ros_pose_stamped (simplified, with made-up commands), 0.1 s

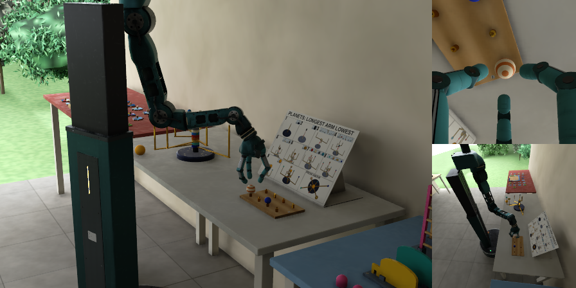R 297 -347 83, 0 0 -100, -33 94 0, 46, tips 0 -32 152, 27 16 152, -27 16 153. Base. Camera -1252 -1479 769, 73 62 -28, 65 -76 0
pose: {position: {x: 0.2973, y: -0.3470, z: 0.0834}, orientation: {x: -0.167, y: 0.986, z: 0.001, w: 0.001}}
gripper: {position: 0.0464}
thumb: {thumb_x: 0.0000, thumb_y: -0.0316, thumb_z: 0.1523}
index: {index_x: 0.0271, index_y: 0.0157, index_z: 0.1521}
middle: {middle_x: -0.0273, middle_y: 0.0157, middle_z: 0.1526}
base: {forward: 0.0000, left: 0.0000, turn_left: 0.000}

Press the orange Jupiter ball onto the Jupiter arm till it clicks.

pose: {position: {x: 0.2959, y: -0.3457, z: 0.0673}, orientation: {x: -0.167, y: 0.986, z: -0.002, w: -0.003}}
gripper: {position: 0.0460}
thumb: {thumb_x: 0.0000, thumb_y: -0.0317, thumb_z: 0.1523}
index: {index_x: 0.0273, index_y: 0.0157, index_z: 0.1520}
middle: {middle_x: -0.0274, middle_y: 0.0158, middle_z: 0.1525}
base: {forward: -0.0001, left: 0.0000, turn_left: 0.000}
